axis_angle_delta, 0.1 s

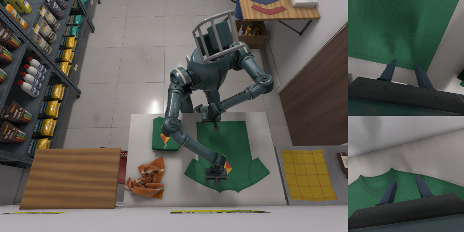R 636 -319 40, 37 -20 -91, -46 -89 1, 50. L 309 -146 42, 0 0 -100, -46 -89 -1, 50. Base. Camera 601 -536 1182, -36 17 -92, 47 88 -2

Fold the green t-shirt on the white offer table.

right position: 0.0 0.0 -0.5; rotation: -0.03 -0.02 -1.00 0.3
left position: -0.1 0.1 -0.5
